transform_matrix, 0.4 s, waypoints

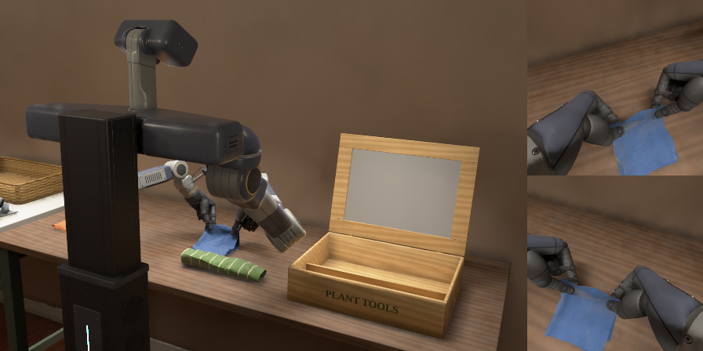R 587 78 878, -25 45 -86, 96 1 -27, 0, tips 16 39 125, 16 54 126, 6 45 63, -10 43 56, -22 42 51. L 587 173 879, -24 -45 -86, -96 0 27, 0, tips 16 -36 125, 18 -50 125, 7 -45 63, -10 -43 56, -22 -42 51. Base. Camera -941 -811 1538, 86 44 -25, 46 -89 2
right matrix: 0.116 0.962 -0.248 0.587 0.891 0.010 0.455 0.078 0.440 -0.273 -0.855 0.878; gripper: 0.000; thumb: 0.016 0.039 0.125; index: 0.016 0.054 0.126; middle: 0.006 0.045 0.063; ring: -0.010 0.043 0.056; little: -0.022 0.042 0.051
left matrix: 0.127 -0.962 -0.243 0.587 -0.891 -0.003 -0.454 0.173 0.436 0.274 -0.857 0.879; gripper: 0.000; thumb: 0.016 -0.036 0.125; index: 0.018 -0.050 0.125; middle: 0.007 -0.045 0.063; ring: -0.010 -0.043 0.056; little: -0.022 -0.042 0.051
base: 0.000 0.000 0.000

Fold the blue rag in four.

right matrix: 0.149 0.942 -0.301 0.612 0.891 0.004 0.453 0.078 0.428 -0.336 -0.839 0.858; thumb: 0.017 0.060 0.117; index: 0.019 0.033 0.118; middle: 0.006 0.044 0.063; ring: -0.010 0.043 0.055; little: -0.021 0.041 0.051
left matrix: 0.159 -0.943 -0.292 0.612 -0.892 -0.010 -0.453 0.174 0.424 0.332 -0.843 0.858; thumb: 0.017 -0.056 0.118; index: 0.020 -0.032 0.117; middle: 0.007 -0.044 0.063; ring: -0.010 -0.043 0.055; little: -0.021 -0.041 0.051
